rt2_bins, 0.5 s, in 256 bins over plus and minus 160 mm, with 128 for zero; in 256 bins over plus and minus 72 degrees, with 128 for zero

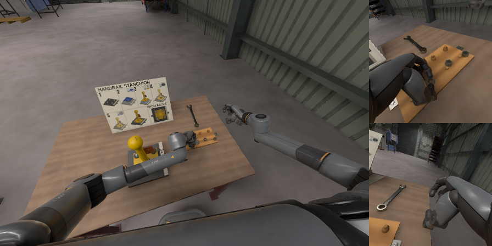R 606 -334 969, 38 37 -85, 92 -10 37, 20, tips 17 21 107, 26 72 109, 6 44 75, -13 40 66. L 506 -126 859, -12 -36 -92, -98 22 4, 6, tips 17 -28 107, 25 -59 109, 6 -44 74, -13 -40 65. Base. Camera 126 -11 1524, 63 -9 -77, -14 -99 0

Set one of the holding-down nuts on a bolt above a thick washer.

0 94 151 100 137 145 101 182 128 124 128 128 132 128 128 128 128 128 128 128 123 132 145 127 128 128 255 128 127 128 127 130 128 128 128 125 128 128 125 128 128 128
